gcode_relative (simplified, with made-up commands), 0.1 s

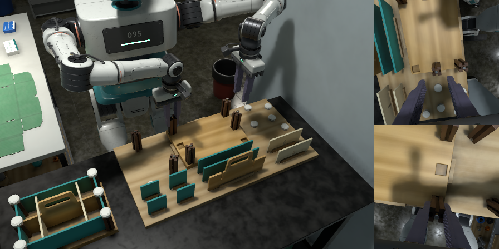R 300 81 99, 0 0 -100, 9 -100 0, 25. L 355 325 216, 0 0 -100, -100 -9 0, 44. Base. Camera 1124 -184 986, -64 25 -72, 34 94 2

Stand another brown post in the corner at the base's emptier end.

T1 G91 G1 X0.0 Y0.0 Z0.0 A0.0 B0.0 C0.0 S36.3
